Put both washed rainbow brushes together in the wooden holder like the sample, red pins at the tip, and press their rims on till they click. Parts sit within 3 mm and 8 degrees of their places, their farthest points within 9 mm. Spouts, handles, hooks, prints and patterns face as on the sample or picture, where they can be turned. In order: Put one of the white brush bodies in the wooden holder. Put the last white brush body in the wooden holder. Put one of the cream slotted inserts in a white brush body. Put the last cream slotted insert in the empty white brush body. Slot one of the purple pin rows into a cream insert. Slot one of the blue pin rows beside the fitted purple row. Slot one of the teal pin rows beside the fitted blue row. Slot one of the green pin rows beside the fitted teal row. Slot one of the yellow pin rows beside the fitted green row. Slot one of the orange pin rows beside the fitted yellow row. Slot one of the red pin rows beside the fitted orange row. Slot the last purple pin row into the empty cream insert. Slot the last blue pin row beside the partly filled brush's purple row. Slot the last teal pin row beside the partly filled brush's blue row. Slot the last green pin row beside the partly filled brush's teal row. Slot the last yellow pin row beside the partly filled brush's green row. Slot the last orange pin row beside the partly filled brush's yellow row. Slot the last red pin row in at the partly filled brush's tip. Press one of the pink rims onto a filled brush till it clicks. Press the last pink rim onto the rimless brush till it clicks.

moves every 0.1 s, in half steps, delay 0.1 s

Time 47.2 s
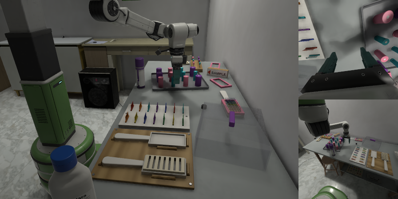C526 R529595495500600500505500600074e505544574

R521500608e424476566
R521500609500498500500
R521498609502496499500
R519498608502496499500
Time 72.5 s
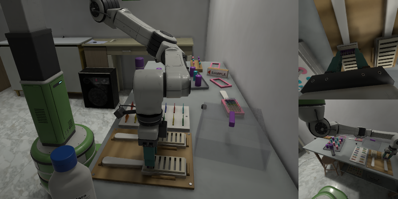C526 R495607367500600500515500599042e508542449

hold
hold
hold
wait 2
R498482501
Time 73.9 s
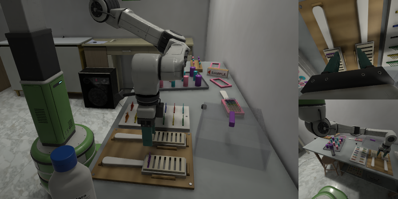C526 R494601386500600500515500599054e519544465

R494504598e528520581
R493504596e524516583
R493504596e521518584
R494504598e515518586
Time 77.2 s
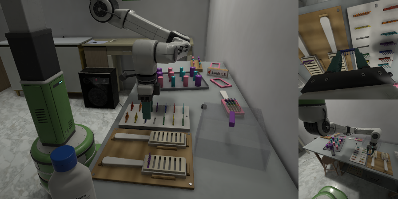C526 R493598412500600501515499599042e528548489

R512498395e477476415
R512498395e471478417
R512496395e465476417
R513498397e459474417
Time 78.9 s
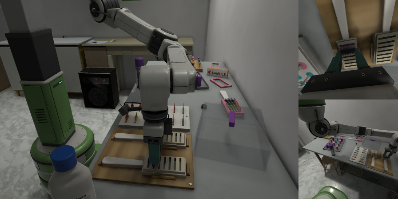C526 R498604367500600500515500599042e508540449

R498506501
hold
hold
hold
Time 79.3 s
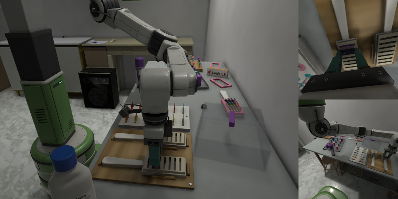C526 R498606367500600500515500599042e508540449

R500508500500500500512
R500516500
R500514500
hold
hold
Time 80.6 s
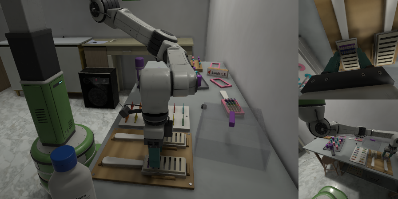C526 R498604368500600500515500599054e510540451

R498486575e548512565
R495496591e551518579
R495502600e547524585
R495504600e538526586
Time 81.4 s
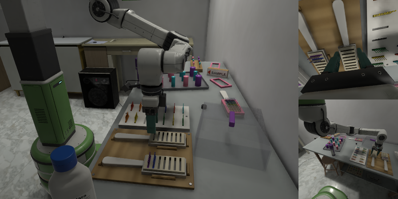C526 R497602406500600500515500599054e526549485

R495502600e514516591
R495502600e511514592
R495504600e505514594
R496504599e501508596
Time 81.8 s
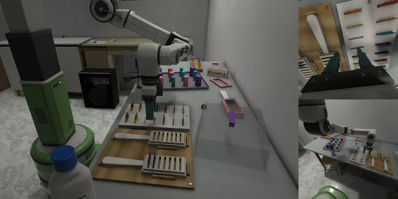C526 R496602424500600500515500599054e529551500

R496502599e498504599
R496504598e492504599
R495514585e488504588
R497524565
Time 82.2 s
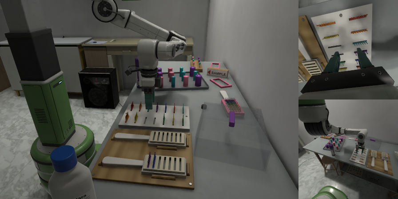C526 R495603446500600500515500599054e528553521

R499534537
R499538513
R498526501
hold
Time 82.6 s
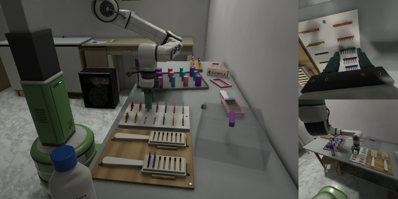C526 R494610455500600500515500599054e525555532

R502500499
hold
R500500500500500500485
hold
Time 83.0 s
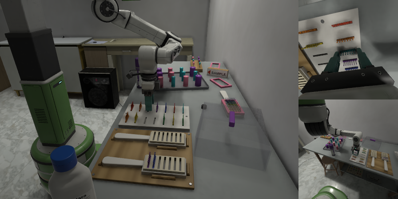C526 R495611455500600500515500599054e524555532

hold
hold
hold
hold
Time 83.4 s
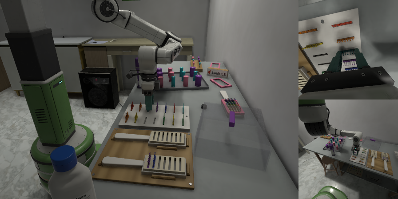C526 R494611455500600500515500599042e524555532

hold
R500498500500500500496
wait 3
R498486501
R499468498
R501450491
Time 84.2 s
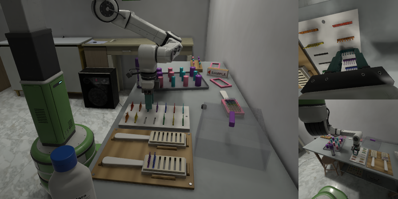C526 R494609455500600500515500599042e525555531

R502440478e524468468
R503454445e539448432
R506474412e535456404
R509490397e517480396
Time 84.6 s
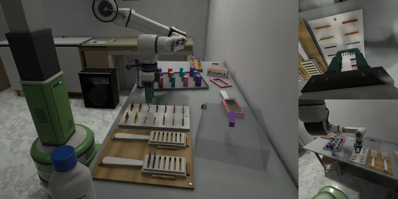C526 R495599446500600501515499599042e530548523

R510496394e504492401
R510498394e497494405
R508498395e493492407
R509498397e487490409
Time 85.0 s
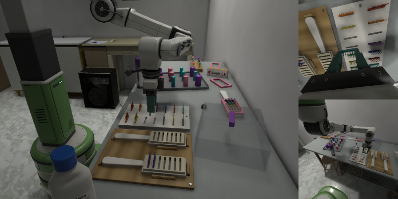C526 R497597421500600501515499599042e531544496

R510498396e484486410
R512498393e478484412
R510500394e474484412
R510500396e468484414
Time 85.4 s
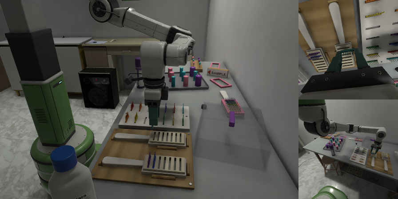C526 R499597401499600501515499599042e528542481

R510498396e464478413
R512498395
R511500398
R510512411
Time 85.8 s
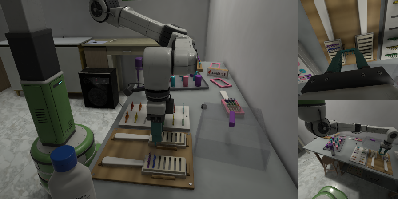C526 R501597378499600501515499599042e520537461

R508524431
R507534461
R504536488
R504524500
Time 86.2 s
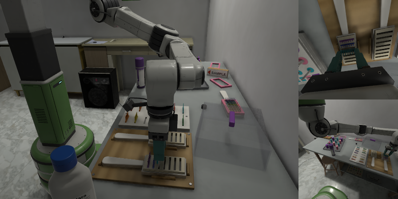C526 R502602366500600501515499599042e509536448

hold
R501502502
hold
R501500502
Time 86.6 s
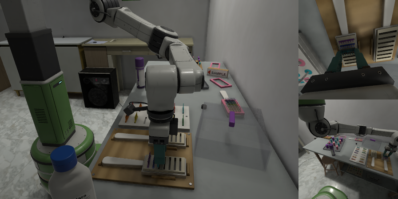C526 R502604366500600500515500599042e509538448

hold
R500500500
R500502500
R500506500
R500508500
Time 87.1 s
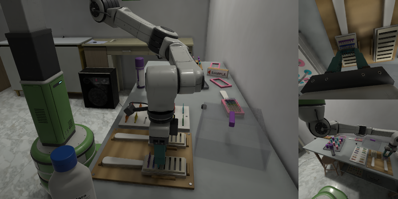C526 R502604366500600500515500599042e509538448

R500508500
hold
hold
hold
R500508500500500500512
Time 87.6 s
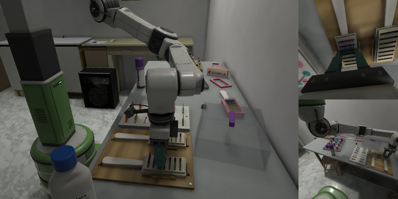C526 R502606366500600500515500599042e509538448

R500516500
R500514500
hold
hold
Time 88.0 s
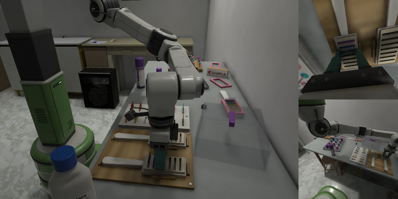C526 R502608366500600500515500599050e508540448

hold
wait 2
R498482501
R500466504
R504464528
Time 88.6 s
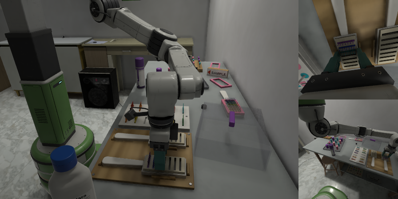C526 R502607366500600501515499599054e508539448

R508472557
R512486585
R512498600e558518592
R512504608
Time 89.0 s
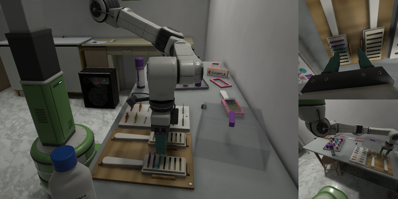C526 R504601380500600500515500599054e520541464

R514504612
R514504612
R511504611e531516606
R513504610e524512606
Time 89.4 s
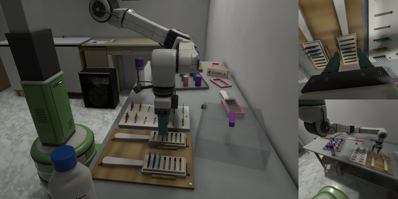C526 R507602401500600500515500599054e527545481

R513508608e518512606
R511516594e508516595
R509526576e501516577
R505536543
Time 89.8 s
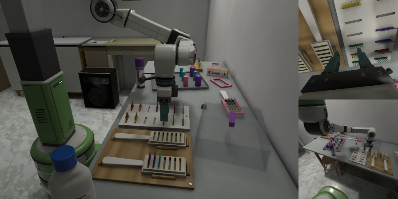C526 R510605425500600500515500599054e530549507

R501538515
R498526501
R500508500500500500500
R500500500
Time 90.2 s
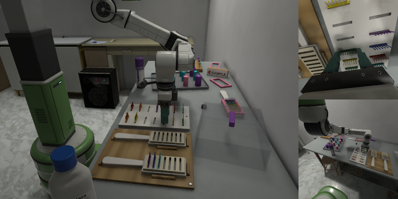C526 R510611428500600500515500599054e529552508

hold
R500500500500500500485
hold
hold
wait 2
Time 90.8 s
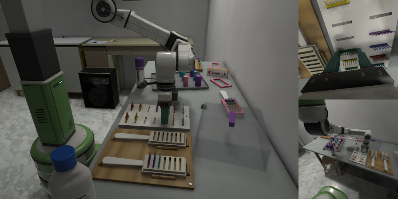C526 R510611428500600500515500599054e529552509

hold
hold
hold
R500484500500500500496
R500468500
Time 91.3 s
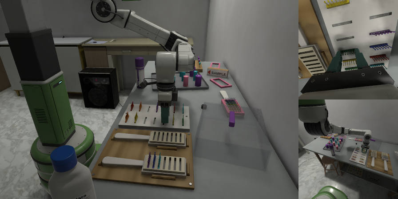C526 R510611428500600500515500599042e529552509

R500450494
R497442480e512470474
R496454448e509468443
R495474417e501476416
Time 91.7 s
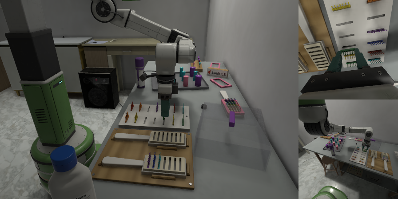C526 R510602426500600500515500599042e531547506

R494488402e490486404
R495492400e483486404
R494496398e478484406
R492498398e473480405
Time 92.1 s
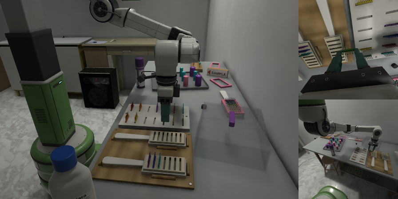C526 R509598404500600501515499599042e528542481

R493498400
R495498400
R494498398
R495500401
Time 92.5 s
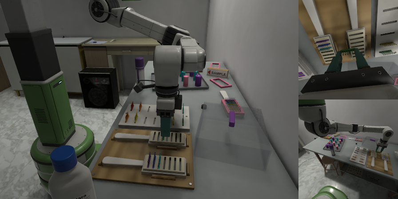C526 R507597383499600501515499599042e519538461

R497510416
R497522435
R499532464
R501534487
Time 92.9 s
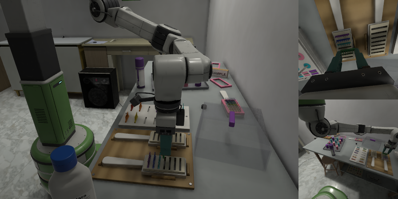C526 R506599367499600501515499599042e511536449

R502524499
hold
hold
hold
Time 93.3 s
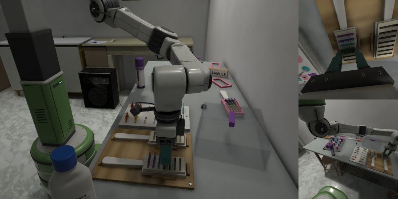C526 R506604366500600500515500599042e508538448

R500502500
R500504500e502494499
R500508500
R500508500
hold
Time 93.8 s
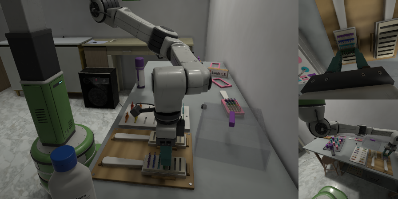C526 R506605366500600500515500599042e509537448

hold
hold
R500510500500500500512
R500518500
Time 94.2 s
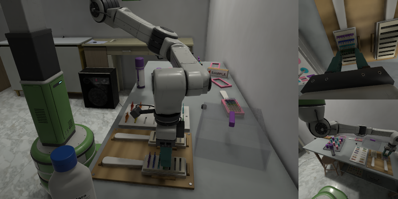C526 R506606366500600500515500599042e508538448

R501514502
hold
R500500500
hold
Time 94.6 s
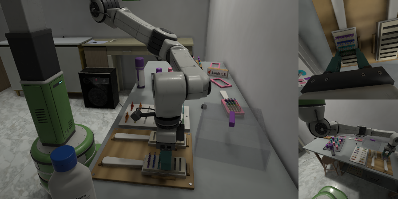C526 R506608366500600500515500599051e508539448

hold
hold
R500482500
R501466504
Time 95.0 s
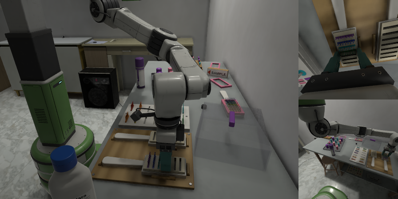C526 R506608366500600500516500599054e508539448

R506462528
R512472555
R519486585
R520498599e559518595
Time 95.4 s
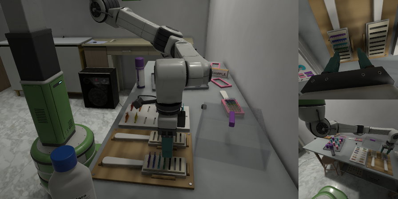C526 R508601374500600500515500599054e514538454

R523502607e555516603
R523504609e545520605
R524506611e537520606
R524504611e531516606
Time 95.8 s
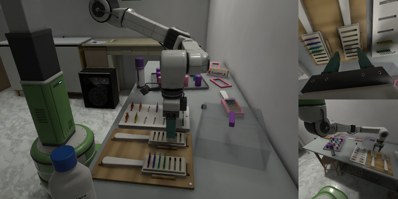C526 R513602396500600499515500599054e525542475

R521504609e524514606
R521506608e516514605
R520514593e507514593
R516526573e499516573
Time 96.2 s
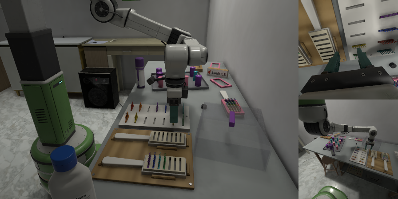C526 R518603419500600500515500599054e531546499

R509536541e494518541
R503538514e492518514
R498526501e496510500
R500510500
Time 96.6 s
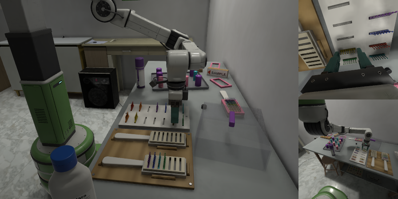C526 R519610427500600500516500599054e530549509

hold
hold
R500498500500500500485
hold
R500500500
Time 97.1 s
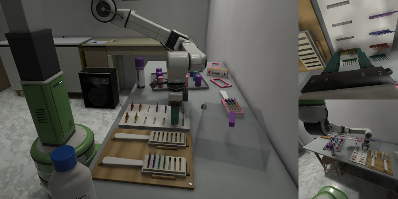C526 R520611427500600500516500599054e530550509

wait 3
R500500500500500500496
hold
hold
R498486501
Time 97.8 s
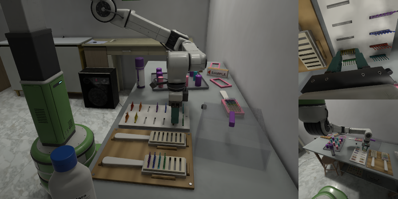C526 R520611427500600500516500599042e530550509

R500468500
R500450494
R497440480
R492452450
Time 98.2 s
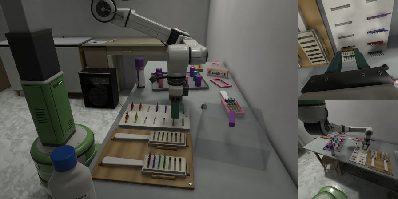C526 R520603426500600500515500599042e531547508

R485472420e501476416
R483488404e494478402
R484494399e485484401
R484498399e477486404
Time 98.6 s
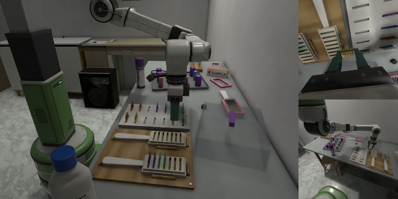C526 R517598409500600501516499599042e531542492

R484496399e471484404
R485496401e465484406
R485498401e459482406
R485498401e452480405
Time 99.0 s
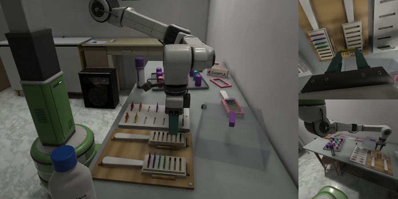C526 R513597387499600501515499599042e525539471

R485500401e444478408
R488510415
R493520434
R498532465
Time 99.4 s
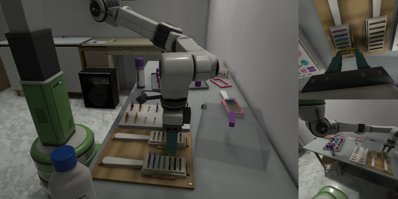C526 R510598368499600501516499599042e513535452

R500536489
R500524500
hold
hold
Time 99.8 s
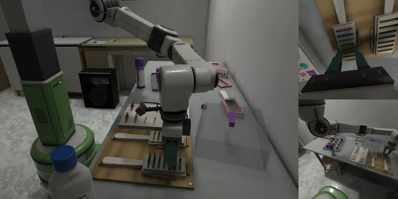C526 R510604365500600500516500599042e508536447

hold
R503502501
R503504501
R500508500
R498508501
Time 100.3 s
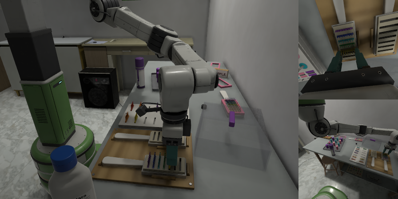C526 R510605365500600500516500599042e508537447

R500506500
hold
hold
hold
